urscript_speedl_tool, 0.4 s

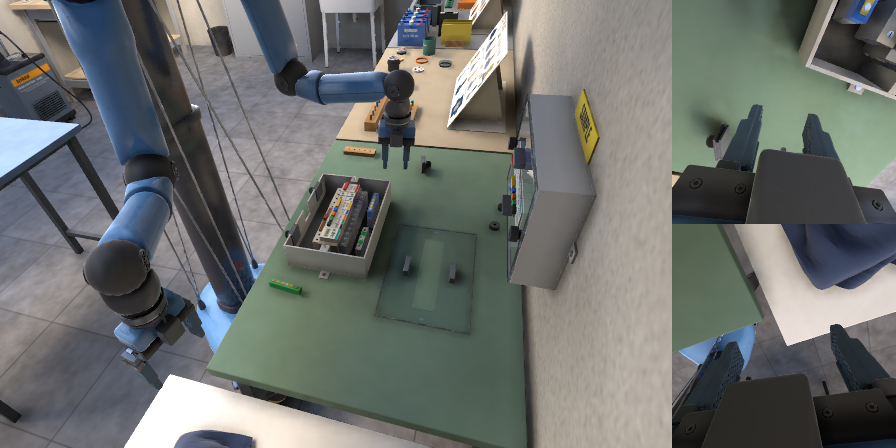R -327 606 366, 0 100 0, -45 0 -89, 94. L 112 649 959, -3 100 0, -99 -3 14, 45. Base. Camera 738, -6 67 74, 100 8 0

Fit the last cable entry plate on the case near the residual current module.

speedl(in_tool([0.000, 0.000, 0.000, 0.00, 0.00, 0.00]), a=5) # right
rq_move(0) # right
speedl(in_tool([-0.180, -0.169, 0.037, 0.03, 0.01, -0.13]), a=5) # left
rq_move(133) # left
set_base([0.000, 0.000, 0.000])
